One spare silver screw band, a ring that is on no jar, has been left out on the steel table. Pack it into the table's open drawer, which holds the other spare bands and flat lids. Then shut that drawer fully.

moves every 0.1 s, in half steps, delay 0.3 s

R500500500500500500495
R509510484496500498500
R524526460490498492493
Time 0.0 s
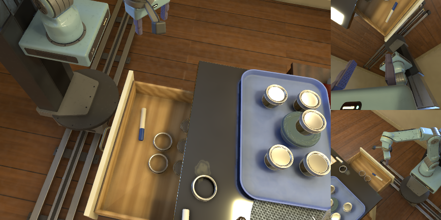C563 R491626369500600500425500434072e436577428

R537540437486498486500
R545546427483498482494
R550550419481498482500
R551552418479498483495
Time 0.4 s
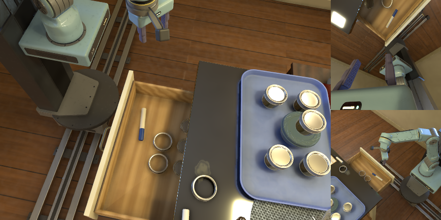C563 R496631361505600494425500434061e439579425

R550550419480498480500
R550550416480498480495
R550550416478498481500
R551552418478496481494
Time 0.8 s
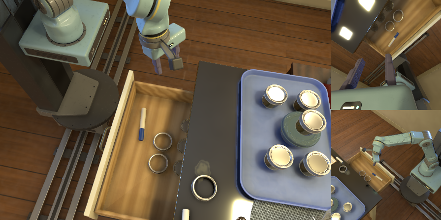C563 R507642344519596481426501432050e447585417

R550550419480496480500
R548550417480498480495
R550548419480498480500
R550548419480496480500e515554440
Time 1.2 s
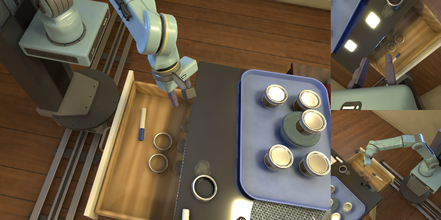C563 R518654326532589468428501431039e453594406

R546548421478496481500e512558439
R544544425481498482500e514560445
R542538436483498485500e514560452
R533534445484498487500
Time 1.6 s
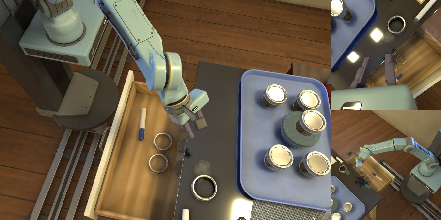C563 R530666306546577455429500429034e458605394

R526526456488498489500
R519518468492498491500
R513512480494500494500
hold
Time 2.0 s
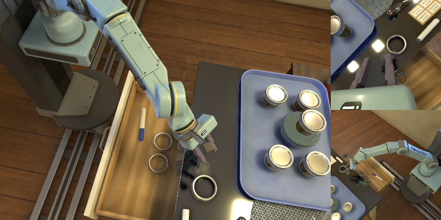C563 R536672296552568449430500429034e461617385

hold
hold
R502504499500500500497
R509520489
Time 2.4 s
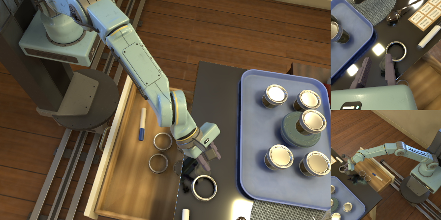C563 R538673294554566447430500429034e461620383

R519540478500500500497
R523556473
R519558475
R512554482500498500497
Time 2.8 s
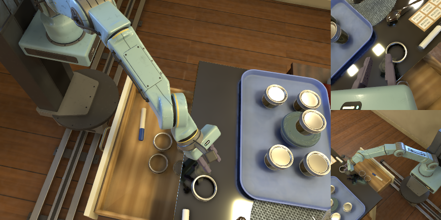C563 R540678291554566447430500429028e463626381

R507546493
R502532499
R500522500
R499512498
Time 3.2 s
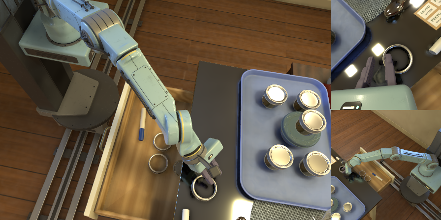C563 R543690287554566448431500428025e466637377

hold
R500500500
R500500500500500500474
hold
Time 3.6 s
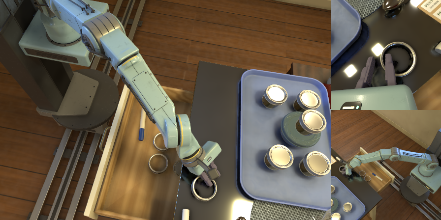C563 R543692287554566448431500428025e466639376

hold
hold
hold
hold
R500498500
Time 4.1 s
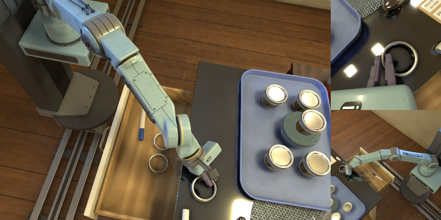C563 R543692287554566448431500428007e466639376

R500484500
R496468501
R483456504
R471450503
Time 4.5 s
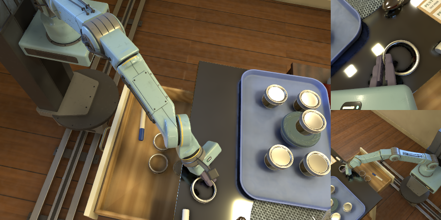C563 R543692287554566448430500428006e466638377

R462458504
R462474504
R476488504
hold
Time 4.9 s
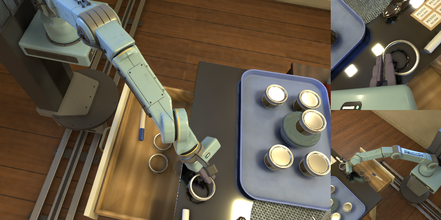C563 R538682288554566447430500428006e462629378

hold
hold
hold
R472502502500502500500
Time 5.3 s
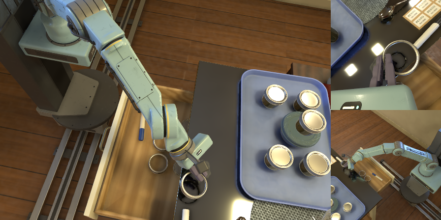C563 R534680288554566448431500428006e459625378

R443506504503506501500
R419514508504506502500
R412528508505506504500
R416548508505508504500
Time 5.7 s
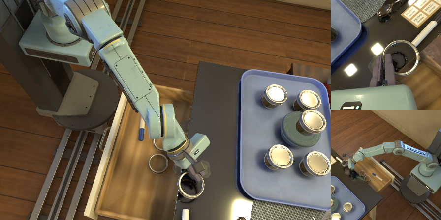C563 R528680289553566447429500429006e456621379

R431566508505508504500
R453588505504506507500
R472594502503506505500
R488602501504506502500
